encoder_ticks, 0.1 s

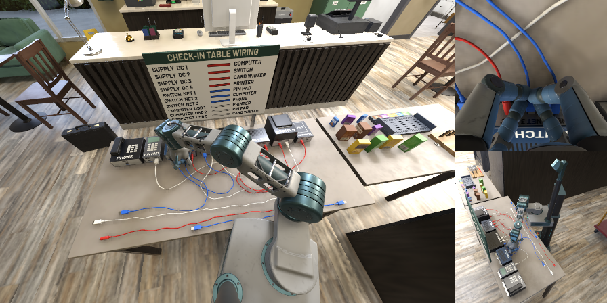R joints -3 -76 58 55 12 63 -1, 365 526 39, 11 4 -99, 35 93 8, 10, tips 0 -11 151, 6 0 148, 0 18 158, -21 0 159. Torso joints 578. Base. Head 16 54. Camera 10 183 720, 57 16 -81, 28 -96 0
2012,1180,2707,2678,2188,2759,2039,10,0,-11,151,6,0,148,0,18,158,-21,0,159,578,0,0,2048,2230,2662

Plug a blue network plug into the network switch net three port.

2007,1189,2709,2673,2189,2762,2035,0,0,-1,146,-8,0,139,0,-19,133,19,0,132,578,0,0,2048,2229,2662
